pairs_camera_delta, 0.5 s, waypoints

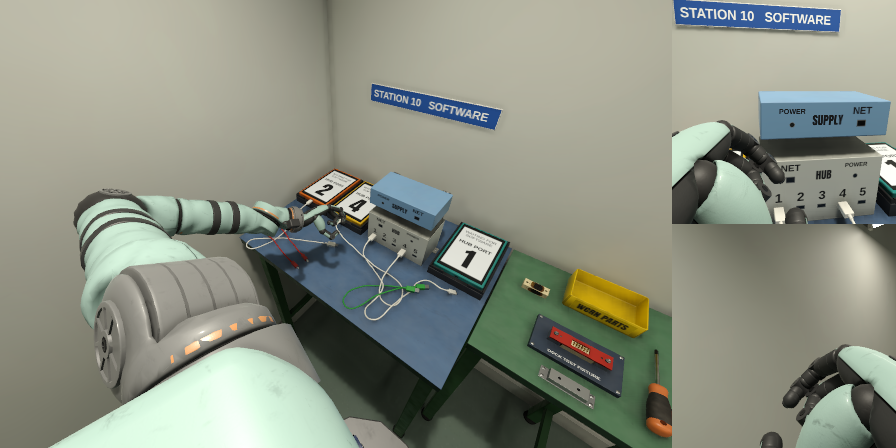R 517 290 267, 46 -11 88, 84 -26 -47, 14, tips 14 21 91, 14 58 91, 5 36 63. L 16 14 726, 78 58 24, -44 77 -46, 14, tips 14 -21 90, 14 -58 91, 5 -37 62. Base. Head 55 42. Camera 670, -4 -73 -68

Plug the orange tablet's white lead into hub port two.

R: position x=+0 y=+0 z=+1 grip=-1 thumb thumb_x=+0 thumb_y=+0 thumb_z=+0 middle middle_x=+0 middle_y=+0 middle_z=+0 | L: position x=-62 y=+23 z=+169 rotation rx=-9.3 ry=-17.8 rz=+2.3 grip=+1 thumb thumb_x=+0 thumb_y=+1 thumb_z=+0 index index_x=+0 index_y=-1 index_z=+0 middle middle_x=-1 middle_y=+0 middle_z=+1 | base forward=+0 left=+0 turn_left=+0.0 | head pan=-0.1 tilt=+0.0
